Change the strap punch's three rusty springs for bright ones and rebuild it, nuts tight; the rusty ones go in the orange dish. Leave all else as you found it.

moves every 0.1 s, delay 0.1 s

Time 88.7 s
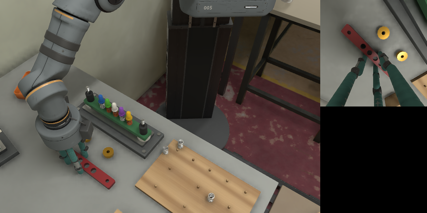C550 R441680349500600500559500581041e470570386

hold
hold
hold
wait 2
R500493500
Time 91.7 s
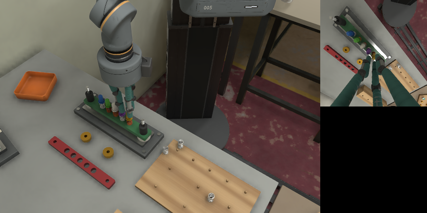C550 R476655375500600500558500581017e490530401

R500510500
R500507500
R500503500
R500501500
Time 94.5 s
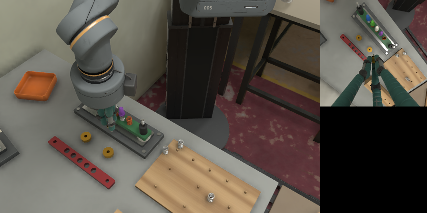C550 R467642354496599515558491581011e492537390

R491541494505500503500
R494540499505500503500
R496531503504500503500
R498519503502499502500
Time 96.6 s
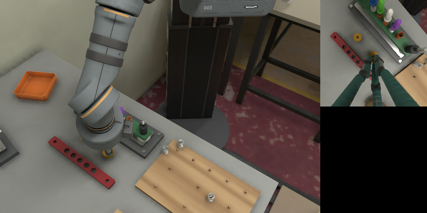C550 R462670354491597524559486580011e489560377

hold
hold
hold
hold
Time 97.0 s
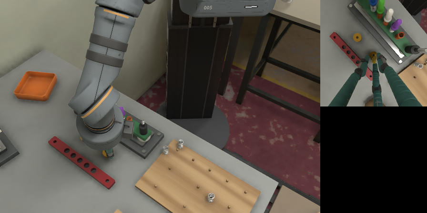C550 R462670354491597524559486580028e489561377

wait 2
R500493498
R501484496
R503472494499501498500
R505464494499501496504
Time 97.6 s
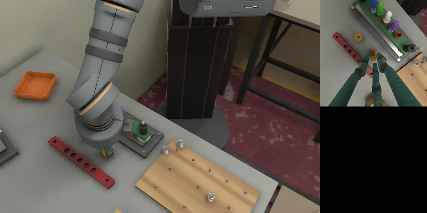C550 R463665353491597524559486580028e489559377

R507464500498501494500
R509470508498500494500
R512481521498501493500
R515491530498501493500
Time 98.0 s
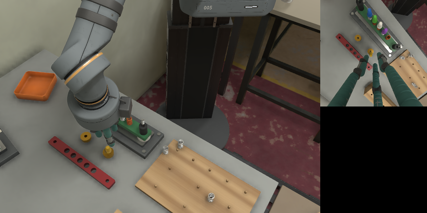C550 R466651354499598521558484580032e489549382

R515497536498501493500
R515500536498501492500
R511504527499501493500
R506507516500500496500
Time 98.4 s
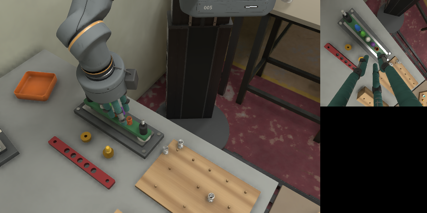C550 R472650367508598517558481580032e487537393

R503506506
R501502502
hold
hold
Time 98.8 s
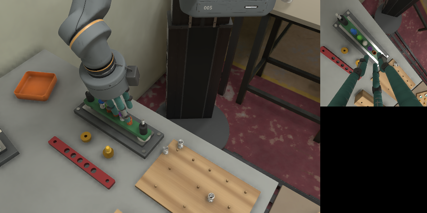C550 R474652372512598517557479580032e486537394

hold
hold
R500501499
hold
hold
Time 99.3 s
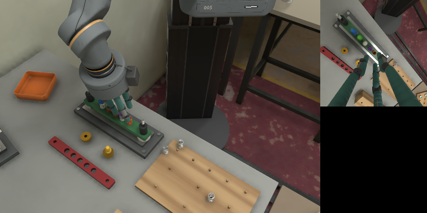C550 R473652372512598517557479580032e486537394

hold
R501507502
R501515503
R502520504
R503522504
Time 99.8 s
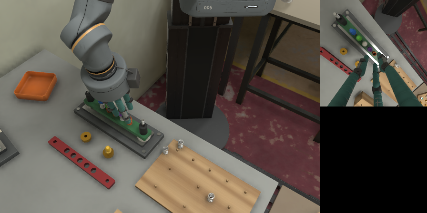C550 R474655372512598517557479580033e485539393

R502518503
R501513502
R501509502
R501508502499500500490
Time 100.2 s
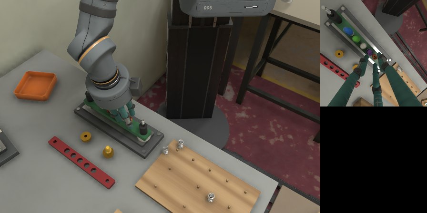C550 R475663374512598517557479580032e484543390

hold
R501501501
hold
hold
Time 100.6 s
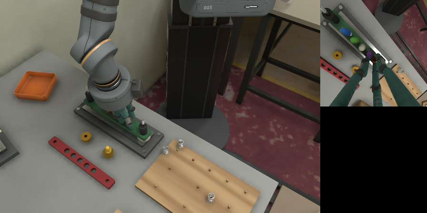C550 R475665374512598517557479580023e483543390

R500500500500501500489
hold
R500500500500500500500
hold
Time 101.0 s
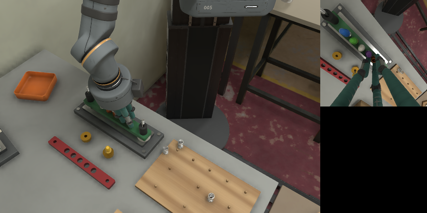C550 R475665375512598517557480579017e483543390

hold
R499500499500500500494
hold
hold
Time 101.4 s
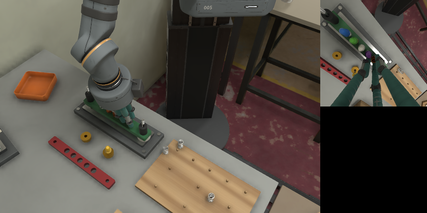C550 R475665375512598517557479579016e483543390

hold
hold
R499495498
R498488497
R497478495
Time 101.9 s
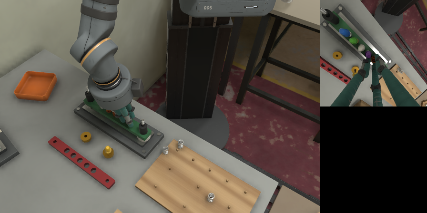C550 R475665375512598517557479579016e483543390

R496472495
R496471496500500500506
R494474498
R487481505500500500500
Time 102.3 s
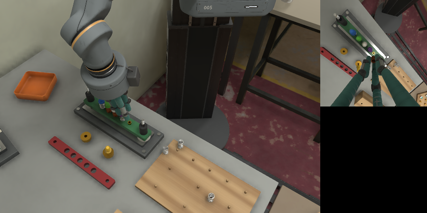C550 R473652372512598516557480580015e486537394

R478488512499500500500
R468494521498500501500
R461498527498500501500
R459500529498500502500
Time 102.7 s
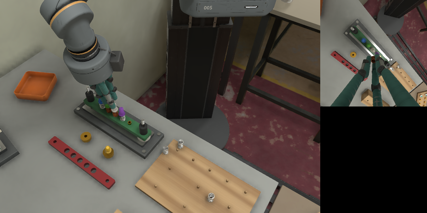C550 R462647379511598514557482580016e482534401

R458501529498500502500
R458500530498500502500
R457500530498500502500
R457500530498500502500
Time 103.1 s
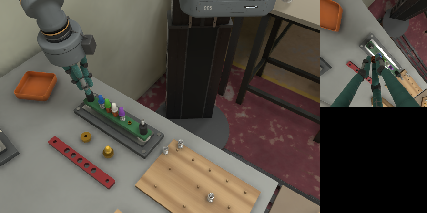C550 R444647392509599511558486580016e471534411

R457500530498500502500
R458500529498500503500
R458500529497500503500
R458500529497500502500
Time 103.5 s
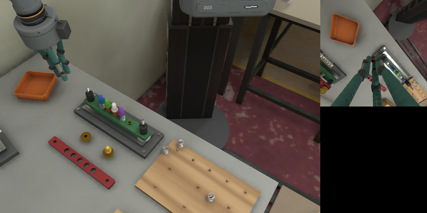C550 R425648405506600508558490581016e461536422

R457500530498500502500
R458500529498500502500
R461502527498500502500
R467510523498500502500
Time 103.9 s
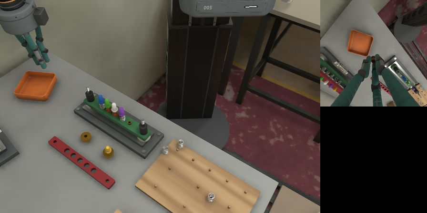C550 R409647417504600505558494581015e451540432

R475519518498500502500
R483529511498500503500
R489535507498500503500
R495530503
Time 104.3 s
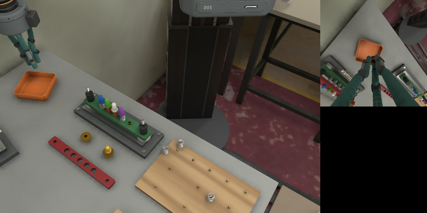C550 R397655425502600502558497581015e443549438

R499520501
R501509499
R501502499
hold
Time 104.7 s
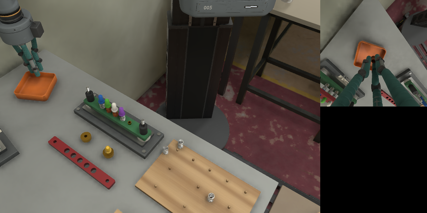C550 R396665426500600501558499581015e440554439

R500500500499500500500
hold
hold
R501507500
